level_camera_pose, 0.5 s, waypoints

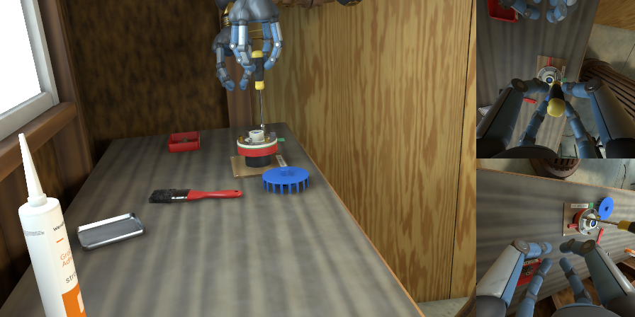R -25 238 1418, 3 90 -43, -65 -31 -69, 30, tips 0 -25 179, 24 0 179, 0 25 179, -25 0 179. L 39 159 1247, 0 100 0, 53 0 85, 41, tips 0 30 178, 31 0 179, 0 -30 178, -30 0 178. Base. Camera 1383, -3 32 95, 100 9 0
R494559604503590457435469431030t500500500i500500500m500500500r500500500 L510540562500600500553500585041t500500500i500500500m500500500r500500500 B500500500

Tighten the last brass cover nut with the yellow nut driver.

Rt500501500 L510540562500600500490500600028t500494500i494500500m500505500r506500500
